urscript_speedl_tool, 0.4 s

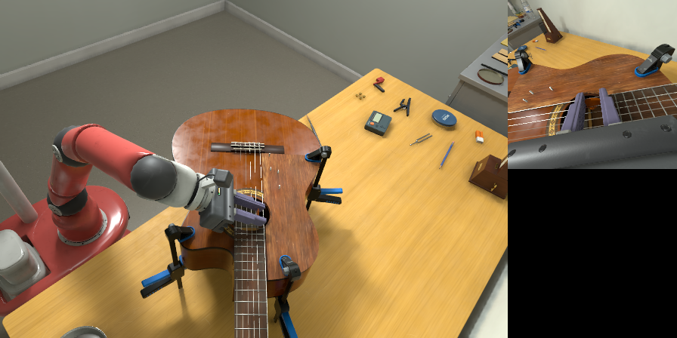R 61 592 389, 86 50 4, 5 0 -100, 24. Camera 853, 7 76 65, 100 -9 0

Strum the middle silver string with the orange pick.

speedl(in_tool([-0.006, 0.001, -0.009, 0.00, 0.00, 0.00]), a=5)
rq_move(221)
